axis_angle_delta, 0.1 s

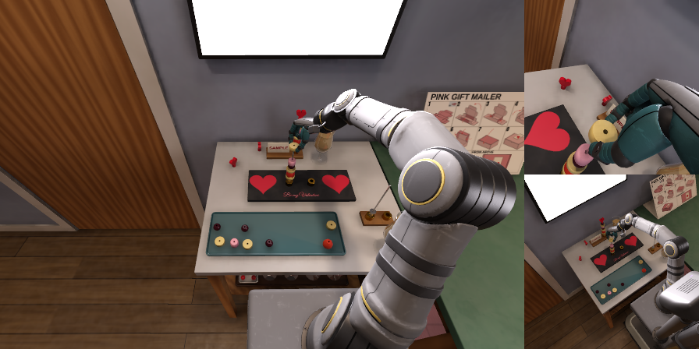R 551 52 206, -13 27 -96, 90 44 0, 15, tips 13 21 104, 12 59 106, 5 36 57. Base. Head -1 50. Camera 17 158 696, 65 -1 -76, -1 -100 0

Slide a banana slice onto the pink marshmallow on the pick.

position: -0.1 0.0 -0.7; gripper: 0.0; thumb: 0.0 0.5 -0.1; index: 0.1 -0.5 -0.2; middle: 0.0 0.0 0.0
base: 0.0 0.0 0.0
